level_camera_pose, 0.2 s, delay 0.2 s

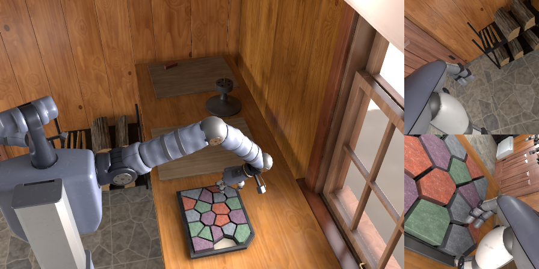R 111 1270 1159, -6 95 31, -99 -3 -11, 52, tips 15 11 124, 25 78 126, 6 80 126, -10 43 56, -22 42 51. L -644 1198 1269, 0 100 0, 34 0 -94, 85, tips 15 3 125, 24 -97 125, 6 -97 126, -10 -40 66, -21 -39 59. Base. Camera 2143, 0 64 76, 100 0 0
R528818540494595531401497489052t500500500i500500500m500500500r500500500l500500500 L339799567500600500534500406085t500500500i500500500m500500500r500500500l500500500 B500500500

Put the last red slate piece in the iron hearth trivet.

R526813544495595529400497494063t500497500i499507500m500506500r500498507l501497507 Ll501500499
